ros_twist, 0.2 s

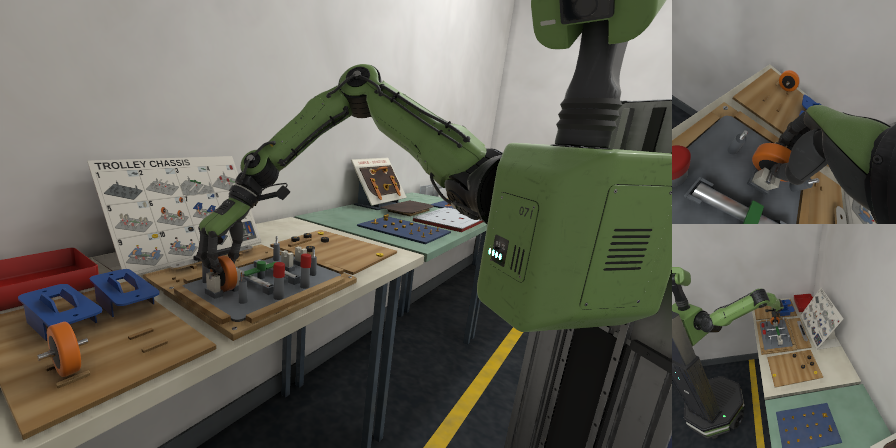R 537 -346 85, 2 -3 -100, 79 61 0, 17, tips 15 29 124, 23 61 125, 5 60 125, -10 43 56. Base. Camera 471 415 383, -22 -94 -26, -98 21 6

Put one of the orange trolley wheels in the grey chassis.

twist: {linear: {x: -0.003, y: 0.001, z: -0.009}, angular: {x: -0.03, y: -0.02, z: -0.01}}
gripper: {position: 0.002}
thumb: {thumb_x: -0.006, thumb_y: 0.002, thumb_z: -0.004}
index: {index_x: 0.000, index_y: 0.000, index_z: 0.000}
middle: {middle_x: 0.001, middle_y: -0.004, middle_z: -0.005}
ring: {ring_x: 0.000, ring_y: 0.000, ring_z: 0.000}
cmd_vel: {linear: {x: 0.000, y: 0.000}, angular: {z: 0.00}}
